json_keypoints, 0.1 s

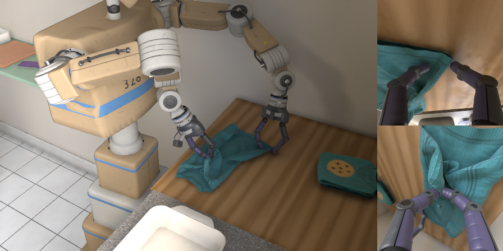R 358 -58 959, 49 16 -86, -87 15 -47, 0, tips 0 -7 146, 0 9 147. L 510 110 919, 1 -34 -94, 99 -11 5, 33, tips 0 25 146, 0 -24 147. Base. Camera 679 -906 1720, -34 74 -58, 91 42 0
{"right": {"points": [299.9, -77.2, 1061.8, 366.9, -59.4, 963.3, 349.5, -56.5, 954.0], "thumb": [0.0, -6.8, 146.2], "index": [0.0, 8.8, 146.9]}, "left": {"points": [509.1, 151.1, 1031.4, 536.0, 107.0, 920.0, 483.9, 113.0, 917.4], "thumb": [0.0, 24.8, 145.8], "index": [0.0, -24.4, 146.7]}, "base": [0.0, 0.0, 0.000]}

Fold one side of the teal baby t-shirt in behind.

{"right": {"points": [300.0, -77.2, 1061.8, 367.0, -59.5, 963.3, 349.5, -56.6, 954.0], "thumb": [0.0, 27.3, 122.6], "index": [0.0, -38.1, 109.2]}, "left": {"points": [507.7, 150.9, 1031.0, 530.9, 107.2, 919.4, 486.1, 112.4, 917.2], "thumb": [0.0, 20.9, 145.8], "index": [0.0, -19.4, 146.7]}, "base": [0.3, 0.0, 0.000]}
